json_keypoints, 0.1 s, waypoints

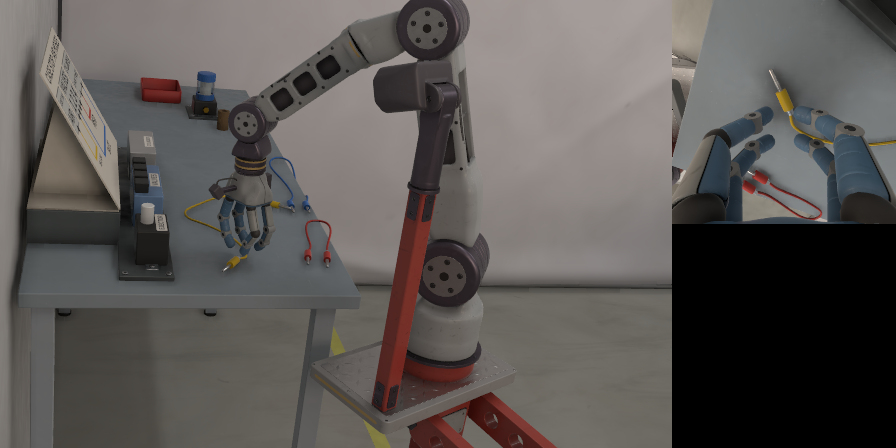R 662 208 897, 0 -3 -100, 99 12 -1, 22, tips 19 -19 147, 18 19 146, -18 19 147, -18 -19 146. Base. Camera -600 1148 1596, 68 -63 -38, -63 -76 13
{"arm": {"points": [662.3, 211.7, 1016.8, 641.2, 205.3, 897.0, 682.6, 210.2, 896.7], "thumb": [18.7, -18.8, 146.8], "index": [18.4, 18.9, 146.4], "middle": [-18.4, 19.5, 146.6], "ring": [-18.4, -19.2, 146.4]}, "base": [0.0, 0.0, 0.000]}

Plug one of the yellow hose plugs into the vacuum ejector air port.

{"arm": {"points": [662.2, 221.4, 1010.3, 642.4, 210.8, 890.5, 682.2, 224.6, 890.1], "index": [18.4, 18.7, 146.8], "middle": [-18.4, 20.5, 146.4], "ring": [-18.4, -20.0, 146.6]}, "base": [-0.1, 0.1, 0.000]}
